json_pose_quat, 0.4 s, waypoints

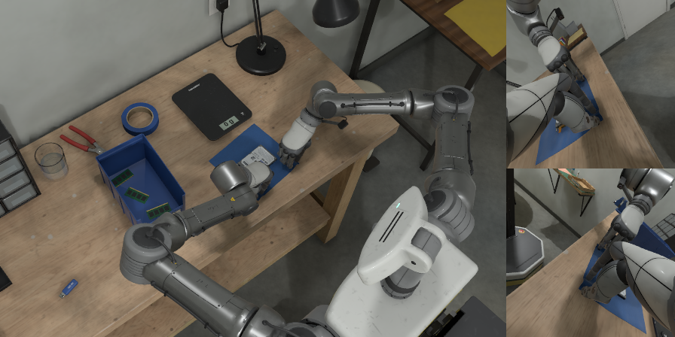R 542 -266 17, -1 4 -100, -6 100 4, 7, tips 15 32 135, 17 64 136, 7 47 80, -11 44 72. L 536 -120 17, 0 -4 -100, -5 100 -4, 2, tips 16 -35 135, 18 -59 136, 6 -47 80, -11 -43 72. Base. Camera -20 543 1586, 34 -38 -86, -68 -73 5
{"right": {"position": [0.542, -0.266, 0.017], "rotation": [0.003, 0.029, -0.999, -0.021], "gripper": 0.007, "thumb": [0.015, 0.032, 0.135], "index": [0.017, 0.064, 0.136], "middle": [0.007, 0.047, 0.080], "ring": [-0.011, 0.044, 0.072]}, "left": {"position": [0.536, -0.120, 0.017], "rotation": [0.002, -0.024, 1.000, -0.020], "gripper": 0.002, "thumb": [0.016, -0.035, 0.135], "index": [0.018, -0.059, 0.136], "middle": [0.006, -0.047, 0.080], "ring": [-0.011, -0.043, 0.072]}, "base": [0.000, 0.000, 0.000]}

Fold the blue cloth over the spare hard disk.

{"right": {"position": [0.542, -0.263, 0.016], "rotation": [0.003, 0.029, -0.999, -0.023], "gripper": 0.000, "thumb": [0.017, 0.040, 0.134], "index": [0.018, 0.054, 0.135]}, "left": {"position": [0.536, -0.124, 0.016], "rotation": [0.002, -0.024, 0.999, -0.021], "gripper": 0.000, "thumb": [0.017, -0.044, 0.135], "index": [0.019, -0.051, 0.134], "ring": [-0.011, -0.043, 0.071]}}
